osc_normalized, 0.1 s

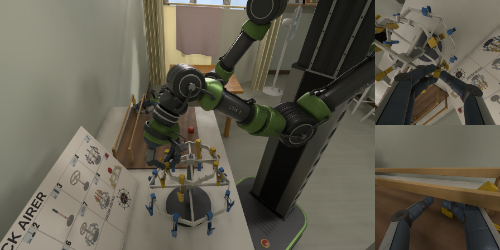R 441 -655 47, 96 -19 -20, -20 -98 -3, 13, tips 0 -15 146, 12 15 147, -12 14 147. L 648 -77 242, -7 -2 -100, 99 -9 -7, 4, tips 0 12 145, 12 -12 147, -12 -6 146. Base. Camera 869 262 662, -53 -61 -58, -77 64 3

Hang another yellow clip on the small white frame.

[0.000, 0.000, 0.000, 0.000, 0.000, 0.000, 0.81, 0.000, 0.000, 0.000, 0.000, 0.000, 0.000, 0.000, 0.000, 0.000, 0.000, 0.000, 0.000, 0.000, 0.000, 0.000, 0.90, 0.000, 0.007, 0.000, 0.000, -0.008, 0.001, 0.000, -0.007, -0.003, 0.000, 0.000, 0.000]
